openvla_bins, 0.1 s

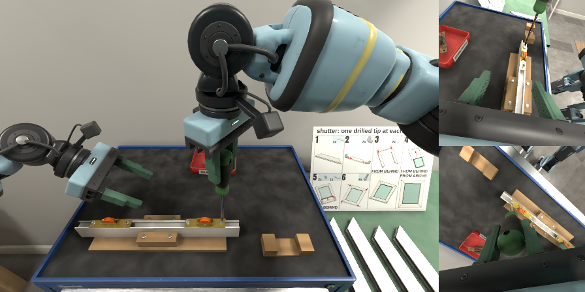R 5 42 354, 1 79 61, -63 48 -62, 33. L -172 92 435, 82 45 35, -1 63 -78, 70. Base. Head 0 38. Camera 481, 0 -79 -61

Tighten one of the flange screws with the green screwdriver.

128 127 128 128 127 127 3 128 128 128 128 128 128 162 128 128 128 128 128
